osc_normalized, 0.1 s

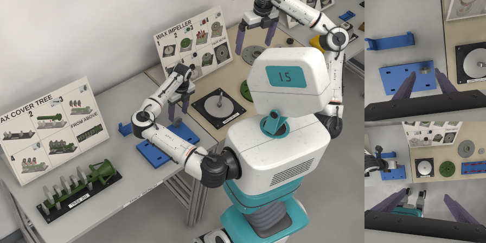R 435 -147 467, 0 0 -100, 0 -100 0, 128. L 511 118 104, 0 0 -100, 22 -98 1, 64. Base. Camera -619 803 1631, 54 -34 -77, -46 -89 7

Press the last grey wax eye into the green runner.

[0.000, 0.000, 0.000, 0.000, 0.000, 0.000, -1.00, -0.001, 0.000, -0.065, 0.005, -0.004, 0.000, 0.05, 0.000, 0.000, 0.000]
